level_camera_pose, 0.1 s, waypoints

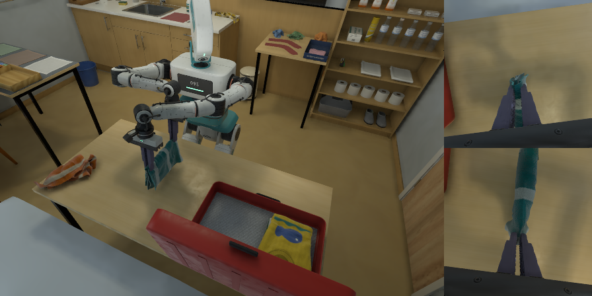R -216 789 900, -6 99 -13, -92 -1 38, 8. L -294 789 710, -5 99 -13, -93 0 38, 12. Base. Camera 968, 2 69 73, 100 -3 0
R446697475494599487408499538008 L426697428495599487407500538012 B500500500

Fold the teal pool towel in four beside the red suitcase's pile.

R445697475494599487407499536005 L427697428494599487407499536007
